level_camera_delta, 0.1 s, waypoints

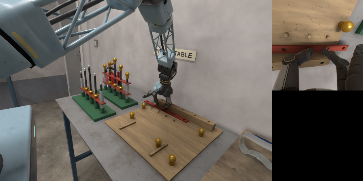R 178 423 861, 1 96 29, -70 -20 68, 25, tips 0 -25 176, 30 122 159, 0 24 178, -30 124 157. Camera 466, 1 36 93, 100 -4 0

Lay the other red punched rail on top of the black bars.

R500501500500501500499t500501500i500503497m500500500r500499500
